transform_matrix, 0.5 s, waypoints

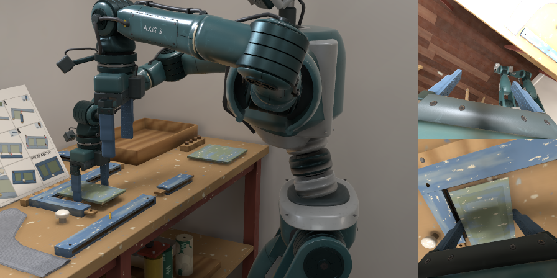R 521 -101 29, 0 -1 -100, -34 -94 1, 104. L 311 379 303, 0 0 -100, 0 -100 0, 110. Base. Camera 32 1378 583, 12 -96 -26, -99 -12 1
right matrix: 0.940 -0.342 0.005 0.521 -0.342 -0.940 -0.007 -0.101 0.007 0.005 -1.000 0.029; gripper: 0.104
left matrix: 1.000 0.000 0.000 0.311 0.000 -1.000 0.000 0.379 0.000 0.000 -1.000 0.303; gripper: 0.110
base: 0.000 0.000 0.000

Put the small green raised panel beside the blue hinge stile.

right matrix: 0.941 -0.339 0.004 0.533 -0.339 -0.941 -0.004 -0.105 0.005 0.002 -1.000 0.016; gripper: 0.094
left matrix: 1.000 0.000 0.000 0.310 0.000 -1.000 0.000 0.379 0.000 0.000 -1.000 0.303
